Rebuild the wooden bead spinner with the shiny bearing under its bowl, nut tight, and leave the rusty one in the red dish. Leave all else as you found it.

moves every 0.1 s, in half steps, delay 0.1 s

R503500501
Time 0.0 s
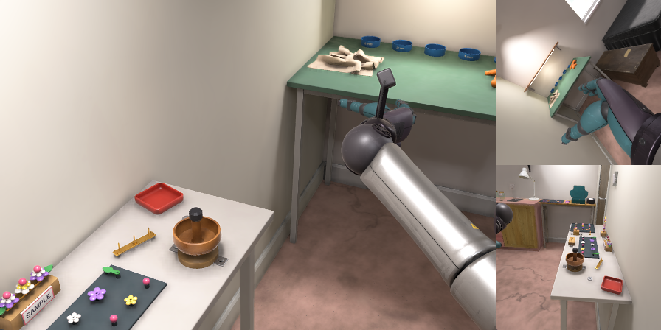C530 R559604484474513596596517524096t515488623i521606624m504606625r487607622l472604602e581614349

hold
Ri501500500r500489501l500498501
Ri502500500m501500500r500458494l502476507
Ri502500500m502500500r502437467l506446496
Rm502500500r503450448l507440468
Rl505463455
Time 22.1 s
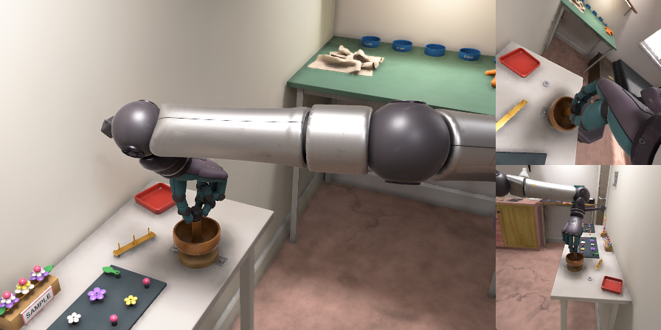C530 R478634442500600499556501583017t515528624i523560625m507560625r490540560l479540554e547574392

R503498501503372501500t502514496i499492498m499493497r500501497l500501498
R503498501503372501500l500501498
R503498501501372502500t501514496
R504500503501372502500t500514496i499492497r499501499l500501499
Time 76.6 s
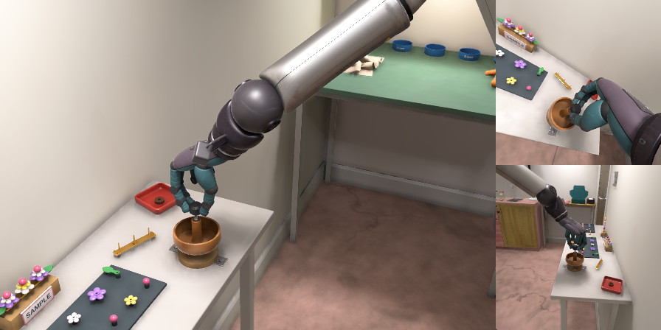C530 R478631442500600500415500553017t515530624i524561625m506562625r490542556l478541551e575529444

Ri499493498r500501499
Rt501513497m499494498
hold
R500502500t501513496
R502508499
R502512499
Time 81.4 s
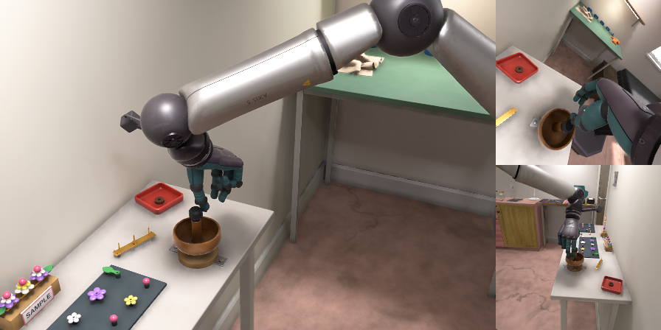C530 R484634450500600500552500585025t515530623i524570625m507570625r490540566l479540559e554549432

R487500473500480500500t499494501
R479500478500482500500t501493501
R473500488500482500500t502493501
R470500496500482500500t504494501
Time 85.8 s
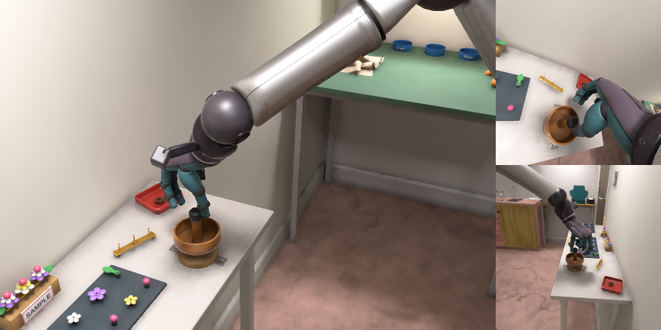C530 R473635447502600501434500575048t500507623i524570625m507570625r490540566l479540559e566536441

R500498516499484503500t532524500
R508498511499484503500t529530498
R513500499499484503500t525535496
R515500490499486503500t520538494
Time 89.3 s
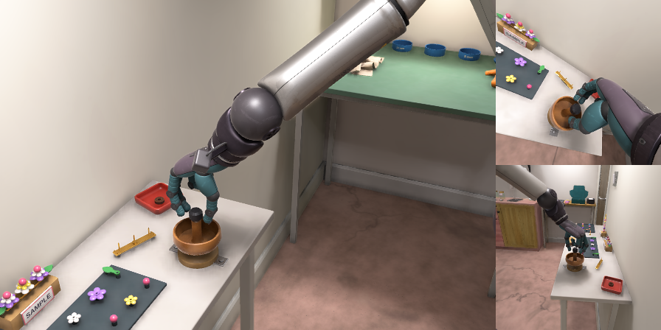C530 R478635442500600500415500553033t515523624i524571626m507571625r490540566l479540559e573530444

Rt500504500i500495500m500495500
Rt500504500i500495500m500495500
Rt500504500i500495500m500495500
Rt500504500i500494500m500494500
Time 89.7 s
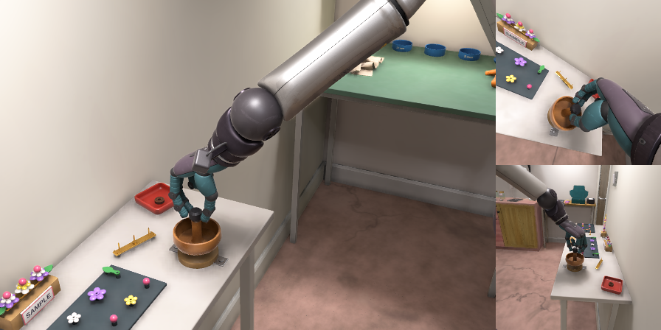C530 R478635442500600500415500553022t515528624i524565626m507565626r490540566l479540559e573530444

Rt500499500i500494500m500494500
Rt500501499i500499499m500499499
Rt501512497i499496498m499496497r500500499l500500499
R504500498t502522494i498492497m499492496r500500497l500500497
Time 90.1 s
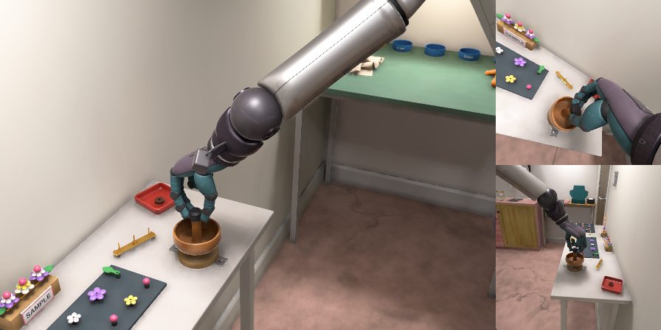C530 R478635442500600500415500553019t515527624i524561626m507561626r490540566l479540559e573530445

Rt503526491i498488496m499488495
Rr500500497
Rt503524491i498486495m500488495r500500497l501501498
Rl501501498
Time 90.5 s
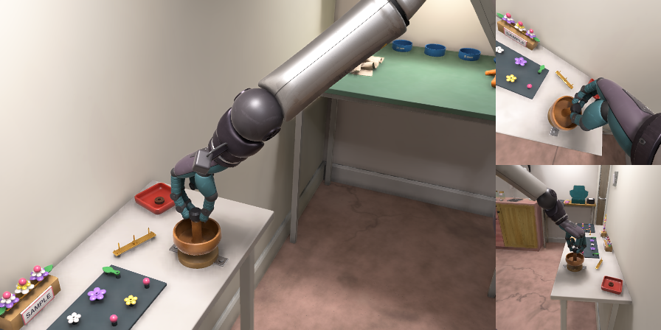C530 R478635442500600500415500553015t515531624i524561625m506561625r490540562l479540556e573530444

Rr500500497l501501498
Rl500500498
Rr500501497l500500498
R502498499500514500500
R502498499500542500500l500501498e481504465
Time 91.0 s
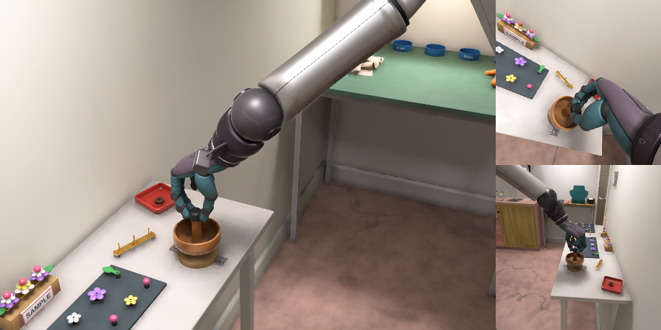C530 R478635442500600500416500554015t515531624i524561625m506561625r490540558l479541553e573530444

R502498499500566500500r500501499
R503498501500580500500
R504498500502584499500
R505498502502584499500t510524491i497489496m499486494r499501499
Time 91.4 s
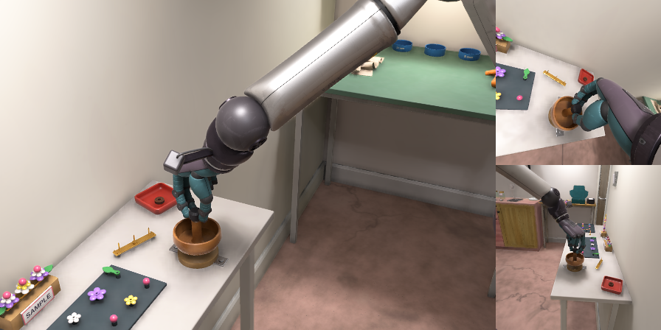C530 R478635442500600499441500581015t509531623i524560625m507563626r490541557l478542551e569532438

R507498501502584499500
R508498502500584500500t514524492m498484493r499501499
R510498501499570498500t516523492r500501499
R510496501499544498500t519523492m498483492
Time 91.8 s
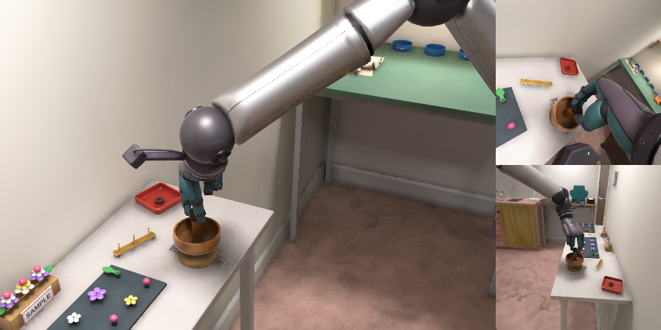C530 R477635442499600500486500599012t504533622i524558624m507564626r490542556l478542551e561538432

Rt522522492m498482492
Rt524522492
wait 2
Rt513512497i498496498m499490496
Rt499500500i499500500m500499500
Rt500498500i500502500m500502500
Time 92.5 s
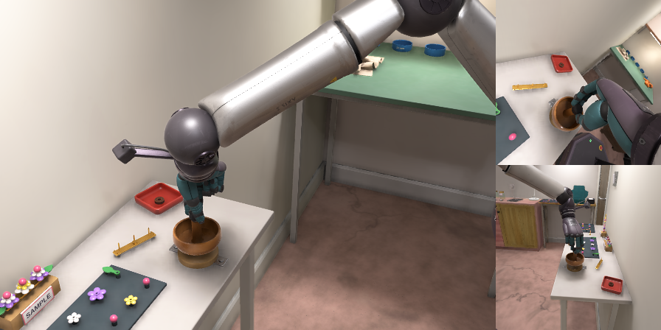C530 R477635442499600500498500600012t503534622i524557624m507564626r490543556l478542551e559541430

Rt501495500i500504500m500503500
Rt505490501i500509500m499506499r500499502l500499501
Rt508492502i500510500m499504498r500497503l501497503
R511498508501502497500t509495502i499510500r500498506l500498505
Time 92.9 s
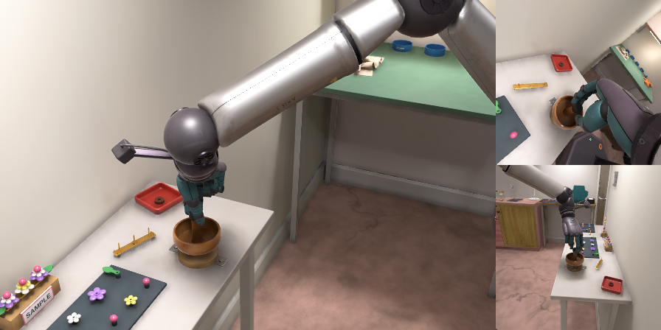C530 R477635441499600500499500600022t503529622i526562625m507570626r490542556l478541551e558541430

Rt507499501i499510501m499500499r500499504
R503498505500486500500t505500501i498503501m500498501r500500503l500500502
R496502502500460500500i499498500m500497500r500500502l501500502
R498500501500450500500i499497500m500498500r500500502e525472509
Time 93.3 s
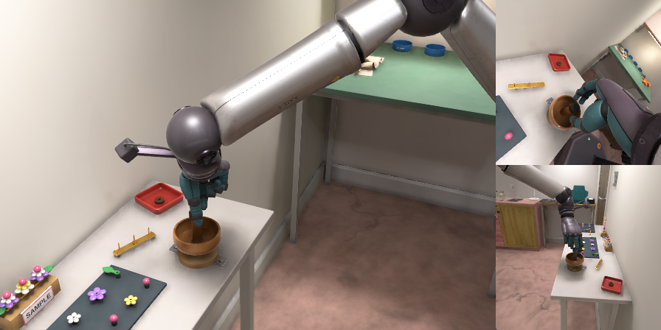C530 R479634442500600500498500600033t513524624i524573625m506572625r490540562l478539556e559541431

R501498502500464500500t501500500r500500502l501500502
Ri500499500r500500502l500500502
Rr500500502
Rr500500502l500500501
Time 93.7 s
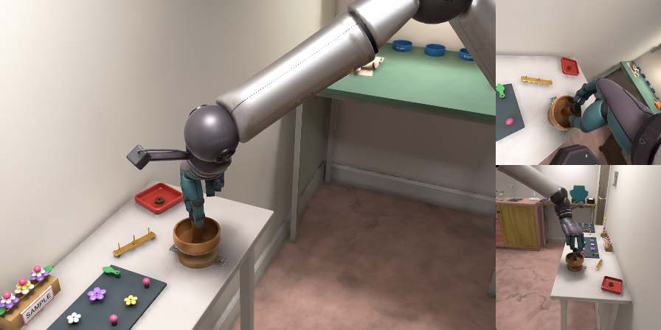C530 R478635442501600500476500597031t515524625i523570625m506570625r490540564l479539558e562537432

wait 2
Rt500505500i500496500m500495500
hold
Rt500505500i500496500m500495500
Rt500505500i500496500m500495500
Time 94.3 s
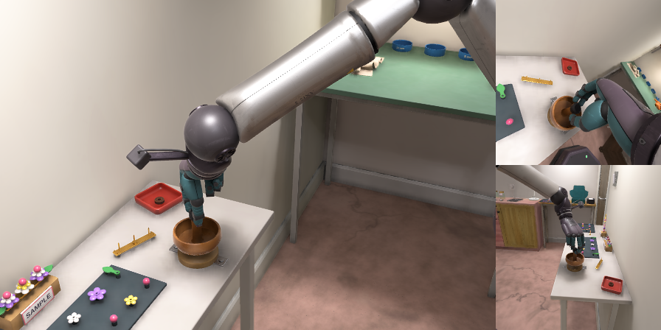C530 R478634442500600500476500597024t515528625i524567625m506566625r490540566l479539559e562537432

Rt500505500i500496500m500495500
Rt500499500i500495500m501500500
Rt500506499i500498500m500498499
R502500499t501516495i499495498m499493497r500500498l500501498
Rt502520493i499493497m499491496r500500497l501500497
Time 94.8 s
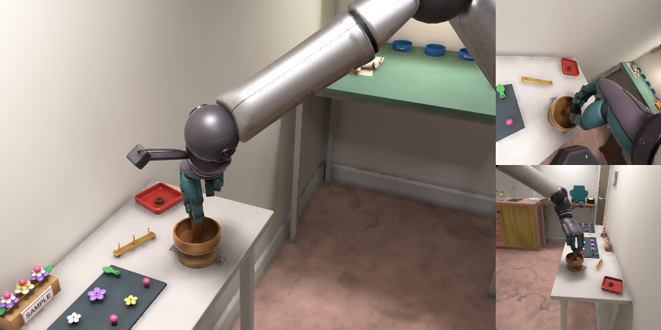C530 R478634442500600500476500597018t515530625i524563626m507563625r490540566l478539559e562537432

Rt502518494r500500497l501501497
Ri498491498m500491497r500500497l501501498
Rt502517495r500500497l501500498
Rt502518494i498491497r500500497l500500498
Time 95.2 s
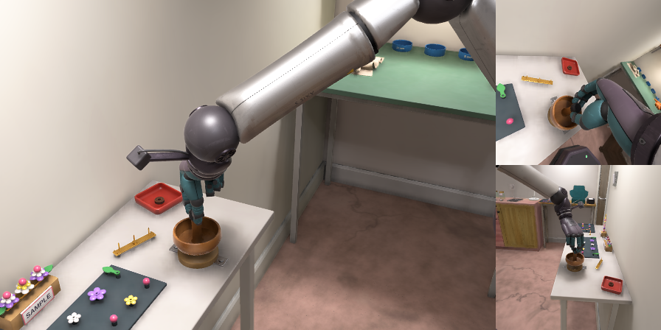C530 R478635442500600500476500597016t515532624i524563625m506563625r490540562l479540556e562537432

hold
R503498501500504500500t502519494i499491497m500490496r500500497l500500498
R503498501498528501500l500501498
R503498501498558501500r500501498l500501498
R503498501498578501500r500501498
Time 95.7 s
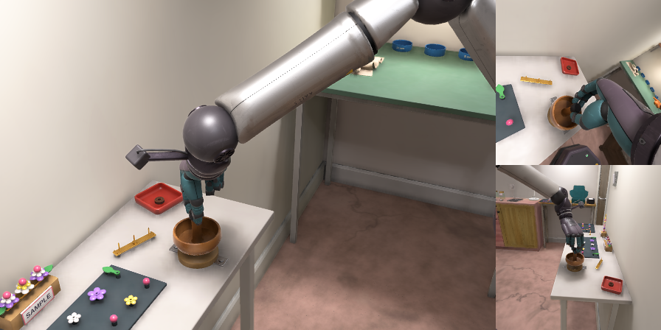C530 R478634442500600500480500598016t515532624i524563625m506562625r490540558l479540553e561538431

R505498502500580500500t505521493i498491497m499489496l500501499
R505498502500558500500t508523492i498490497m499487495r499501499
Rt510525491m499486494
Rt512525491r500502499
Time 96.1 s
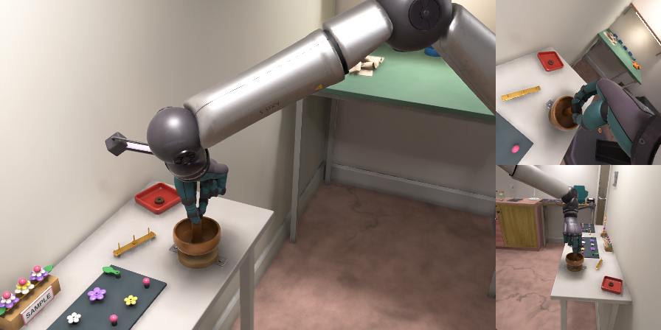C530 R478635442499600500523500597015t509532624i524561625m507564626r490541557l478542551e555546428

Rt513525491
hold
Rt510519494i498493497m499489495
Rt503507499i499498500m499496499
Rt500499500i500501500m500501500
Rt500497500i500503500m500503500
Rt501495500i500505500m500505500
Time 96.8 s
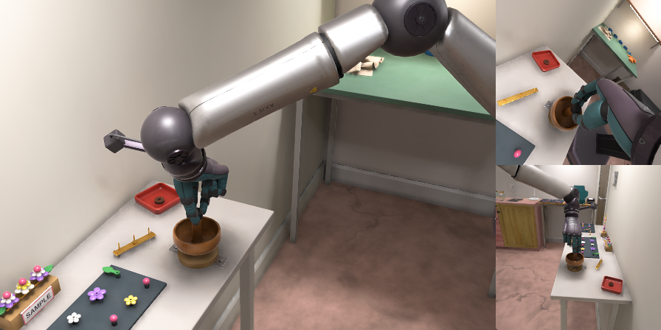C530 R478634442499600500527500596017t508531624i525561625m507564626r490543556l478542551e554547428

Rt504484500i500516500m500513500r500500503l501498502
R503500501t504487500i499517499m499511499r500499504l501498503
Rt504492500i499509500r500498507l500498506
Rt503499500i499501500m499501499r499499504l500499505
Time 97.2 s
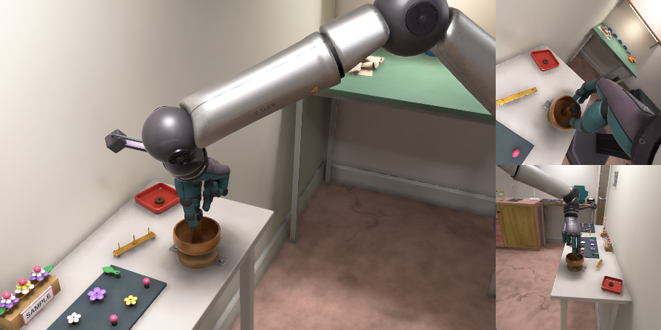C530 R479634442499600500528500596043t512518624i525576625m507576626r490542558l479540553e554547428

Rr499501503
Rr500500502l500500502
Rr500500502
R503496501l501500501
R501482502r500499501l501500501
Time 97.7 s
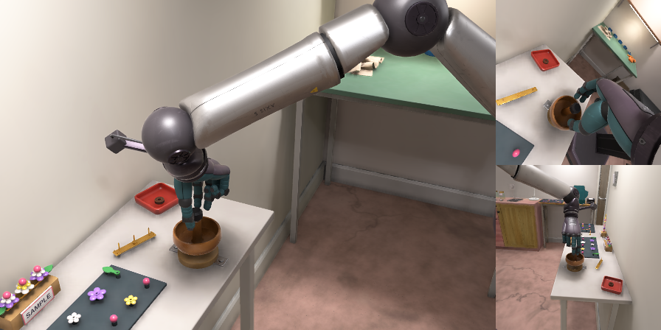C530 R479635442500600500527500596045t515517624i524577625m506577625r490541564l478539559e554547428

R504464503r500499501
R512440500
R522424499
R535418497r500500501
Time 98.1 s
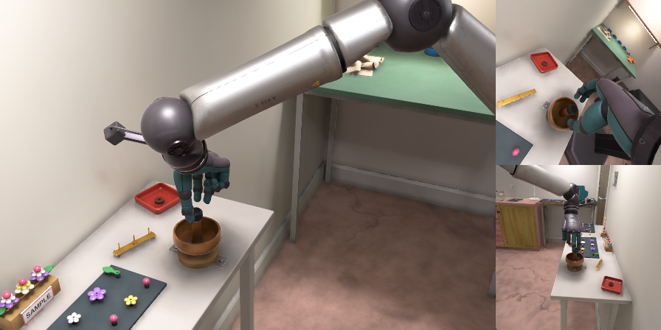C530 R479630442500600500527500596045t515517624i524577625m506577625r490540565l479539559e556545429

R542424497
R538438498
R530454497
R520474498
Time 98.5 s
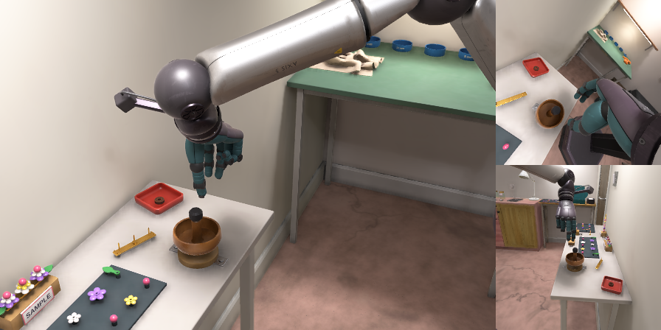C530 R485617441499600500527501596045t515517624i524577625m506577625r490540566l479539560e563536429

hold
hold
R501498502
hold
